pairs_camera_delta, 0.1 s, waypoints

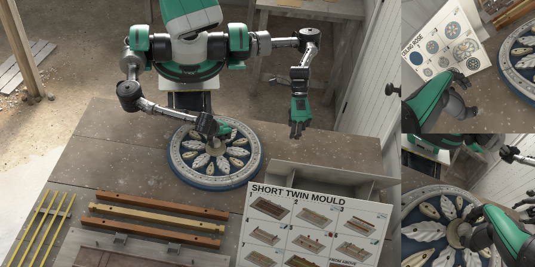R 60 31 1665, -1 68 73, 60 -58 55, 32, tips 15 23 124, 24 69 125, 6 69 125, -10 40 65, -21 39 59. L 351 -14 1650, -2 68 74, -5 -74 67, 49, tips 15 -14 125, 24 -79 125, 6 -79 125, -10 -40 66, -21 -40 59. Base. Camera 1309, 1 -68 -73

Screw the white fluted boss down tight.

R: position x=+0 y=+0 z=+0 rotation rx=-0.1 ry=+0.3 rz=+0.5 grip=-16 thumb thumb_x=+2 thumb_y=+25 thumb_z=-8 index index_x=-2 index_y=-12 index_z=-3 middle middle_x=+0 middle_y=-12 middle_z=-5 ring ring_x=+0 ring_y=+0 ring_z=-2 little little_x=+0 little_y=+0 little_z=-2 | L: position x=+0 y=+0 z=+0 rotation rx=+0.1 ry=+0.2 rz=+0.0 grip=+1 thumb thumb_x=+0 thumb_y=+0 thumb_z=+0 index index_x=+0 index_y=+0 index_z=+0 middle middle_x=+0 middle_y=+0 middle_z=+0 ring ring_x=+0 ring_y=+0 ring_z=+0 little little_x=+0 little_y=+0 little_z=+0 | base forward=+0 left=+0 turn_left=+0.0
